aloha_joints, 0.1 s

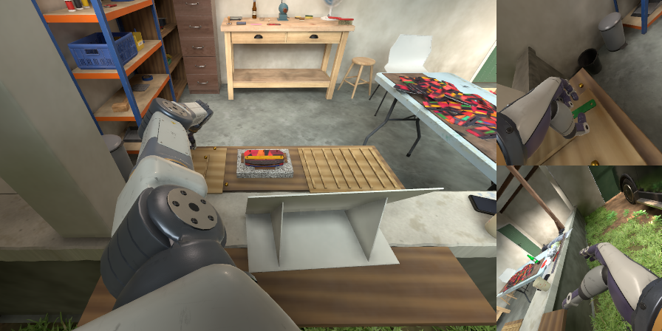R joints -8 33 24 139 -141 58 -92, 496 -313 282, 69 66 -30, 69 -72 -1, 96, tips 15 -12 123, 21 106 124, 4 106 125, -13 107 122, -28 104 102. L joints 48 80 -87 31 81 -69 104, 202 886 28, 1 0 -100, 81 -59 0, 17, tips 18 -24 106, 17 -69 107, 6 -43 74, -10 -40 66, -21 -39 60. Torso joints 636. Base. Head 62 41. Camera 89 74 617, 35 67 -66, 89 -46 0
[0.832, 1.405, -1.511, 0.550, 1.417, -1.202, 1.811, 0.18, 0.018, -0.024, 0.106, 0.017, -0.069, 0.107, 0.006, -0.043, 0.074, -0.010, -0.040, 0.066, -0.021, -0.039, 0.060, -0.143, 0.578, 0.421, 2.424, -2.466, 1.009, -1.611, 1.00, 0.015, -0.012, 0.123, 0.021, 0.106, 0.124, 0.004, 0.106, 0.125, -0.013, 0.107, 0.122, -0.028, 0.104, 0.102, 0.636, 0.000, 0.000, 0.000, 1.090, 0.722]

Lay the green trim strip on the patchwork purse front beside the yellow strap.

[0.811, 1.362, -1.508, 0.476, 1.440, -1.184, 1.780, 0.17, 0.017, -0.024, 0.106, 0.017, -0.070, 0.107, 0.006, -0.043, 0.074, -0.010, -0.040, 0.065, -0.021, -0.039, 0.059, -0.142, 0.578, 0.419, 2.423, -2.467, 1.009, -1.610, 1.00, 0.015, -0.012, 0.123, 0.021, 0.106, 0.124, 0.004, 0.106, 0.125, -0.013, 0.107, 0.122, -0.028, 0.104, 0.102, 0.636, 0.000, 0.000, 0.000, 1.090, 0.722]
